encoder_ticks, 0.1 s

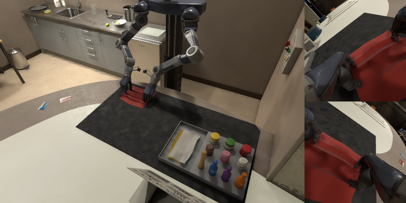R joints 55 41 -104 94 12 -57 61, 484 -113 14, 0 13 -99, 100 -1 0, 25, tips 15 19 124, 15 75 125, 6 43 73, -10 40 65, -21 39 59. L joints 27 74 -127 91 22 -47 106, 490 68 15, 0 -12 -99, -100 5 0, 34, tips 14 -14 124, 15 -81 126, 6 -43 74, -10 -40 66, -22 -39 60. Torso joints 790. Base. Camera 1405 709 989, -62 -40 -67, -51 86 -4
2676,2510,868,3119,2184,1404,2740,25,15,19,124,15,75,125,6,43,73,-10,40,65,-21,39,59,2361,2891,603,3083,2295,1508,3254,34,14,-14,124,15,-81,126,6,-43,74,-10,-40,66,-22,-39,60,790,0,0,2048

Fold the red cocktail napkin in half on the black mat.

2675,2511,869,3116,2184,1406,2739,42,14,8,125,14,88,126,6,43,75,-10,40,65,-21,39,59,2360,2891,604,3083,2296,1508,3253,32,15,-14,125,15,-80,126,6,-43,74,-10,-41,66,-21,-39,60,790,0,0,2048
